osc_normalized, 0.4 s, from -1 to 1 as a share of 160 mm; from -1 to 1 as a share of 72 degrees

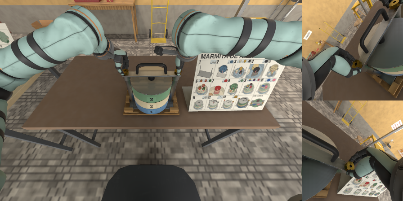R 527 -113 231, 0 0 -100, 94 -33 0, 20, tips 8 23 104, 19 56 105, 3 56 105. L 527 115 232, 0 0 -100, -95 30 0, 20, tips 16 -23 104, 17 -58 105, 4 -53 104. Base. Head 0 43. Camera 182 0 506, 57 0 -82, 0 -100 0

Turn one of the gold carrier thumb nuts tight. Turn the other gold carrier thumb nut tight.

[0.000, 0.000, 0.000, 0.000, 0.000, 0.000, 0.33, -0.063, -0.123, 0.032, 0.004, 0.090, 0.021, -0.001, 0.051, 0.013, 0.000, 0.000, 0.000, 0.000, 0.000, 0.000, 0.34, 0.035, 0.117, 0.033, -0.004, -0.096, 0.024, -0.002, -0.034, 0.007, 0.000, 0.000, 0.000, 0.000, 0.000]
